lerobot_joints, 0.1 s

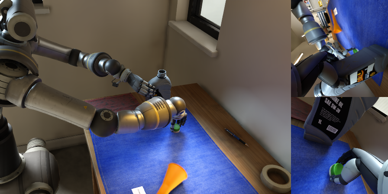R joints 89 32 -64 53 89 -56 -41, 800 -200 26, 0 0 -100, 63 77 0, 34, tips 15 12 105, 18 58 105, 3 60 105, -11 53 102, -23 55 92. L joints 79 24 -66 103 25 -40 -38, 721 -72 152, 90 -8 -42, 9 100 0, 51, tips 13 -12 105, 17 -75 105, 3 -76 105, -10 -76 102, -24 -75 91. Torso joints 163. Camera 317 -1032 787, 31 78 -54, 94 -34 5
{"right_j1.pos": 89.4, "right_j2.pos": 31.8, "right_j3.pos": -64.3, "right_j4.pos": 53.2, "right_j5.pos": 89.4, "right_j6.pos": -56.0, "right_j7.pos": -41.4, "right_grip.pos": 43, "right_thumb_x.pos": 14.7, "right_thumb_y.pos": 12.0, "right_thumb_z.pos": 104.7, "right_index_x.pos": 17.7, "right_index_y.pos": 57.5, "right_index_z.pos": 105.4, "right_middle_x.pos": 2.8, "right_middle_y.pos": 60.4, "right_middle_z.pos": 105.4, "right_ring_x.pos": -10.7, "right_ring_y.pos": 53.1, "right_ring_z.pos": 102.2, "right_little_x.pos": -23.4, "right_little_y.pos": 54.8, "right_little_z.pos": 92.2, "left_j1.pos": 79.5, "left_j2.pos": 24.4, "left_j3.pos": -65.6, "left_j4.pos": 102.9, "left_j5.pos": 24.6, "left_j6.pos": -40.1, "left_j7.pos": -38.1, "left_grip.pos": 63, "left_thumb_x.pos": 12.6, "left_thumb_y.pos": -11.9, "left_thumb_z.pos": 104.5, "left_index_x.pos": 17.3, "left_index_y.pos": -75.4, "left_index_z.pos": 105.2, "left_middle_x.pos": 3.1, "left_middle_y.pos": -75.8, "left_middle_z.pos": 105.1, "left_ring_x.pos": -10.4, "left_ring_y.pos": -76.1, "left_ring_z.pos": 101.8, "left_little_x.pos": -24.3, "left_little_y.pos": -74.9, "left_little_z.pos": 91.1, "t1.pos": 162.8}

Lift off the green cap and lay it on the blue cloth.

{"right_j1.pos": 88.9, "right_j2.pos": 31.2, "right_j3.pos": -64.1, "right_j4.pos": 52.1, "right_j5.pos": 89.4, "right_j6.pos": -55.5, "right_j7.pos": -42.4, "right_grip.pos": 24, "right_thumb_x.pos": 13.6, "right_thumb_y.pos": 31.2, "right_thumb_z.pos": 101.2, "right_index_x.pos": 17.4, "right_index_y.pos": 48.9, "right_index_z.pos": 103.0, "right_middle_x.pos": 3.2, "right_middle_y.pos": 52.4, "right_middle_z.pos": 103.2, "right_ring_x.pos": -10.7, "right_ring_y.pos": 50.6, "right_ring_z.pos": 101.5, "right_little_x.pos": -23.3, "right_little_y.pos": 55.1, "right_little_z.pos": 92.2, "left_j1.pos": 79.3, "left_j2.pos": 24.5, "left_j3.pos": -65.6, "left_j4.pos": 102.9, "left_j5.pos": 24.7, "left_j6.pos": -39.9, "left_j7.pos": -38.0, "left_grip.pos": 44, "left_thumb_x.pos": 16.5, "left_thumb_y.pos": -31.2, "left_thumb_z.pos": 101.3, "left_index_x.pos": 17.6, "left_index_y.pos": -66.6, "left_index_z.pos": 105.3, "left_middle_x.pos": 3.0, "left_middle_y.pos": -69.5, "left_middle_z.pos": 104.5, "left_ring_x.pos": -10.9, "left_ring_y.pos": -73.5, "left_ring_z.pos": 102.2, "left_little_x.pos": -25.0, "left_little_y.pos": -73.4, "left_little_z.pos": 91.7, "t1.pos": 162.6}
